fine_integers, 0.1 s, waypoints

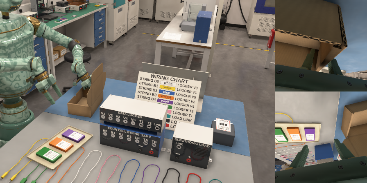R 472 -250 182, 50 2 -87, -2 100 1, 73. L 566 106 42, 59 1 -81, 0 100 1, 35. Base. Camera 1114 -1379 893, -16 87 -46, 98 21 5
47156,-25030,18172,-159,26185,217,7344,56621,10602,4219,-11,25161,73,3511,0,0,0

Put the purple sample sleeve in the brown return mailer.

50506,-26362,16172,863,27426,239,7344,53479,10956,8219,-12,25207,4,3511,3,-50,2
